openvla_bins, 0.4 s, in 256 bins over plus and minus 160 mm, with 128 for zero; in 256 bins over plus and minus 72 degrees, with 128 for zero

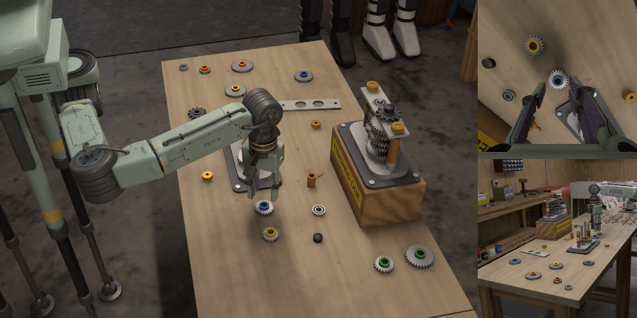R 60 76 1371, 4 74 67, -90 -26 34, 42. Base. Camera 1054, -4 -74 -68

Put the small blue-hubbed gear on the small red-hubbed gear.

128 134 133 128 123 123 89 128 128 128
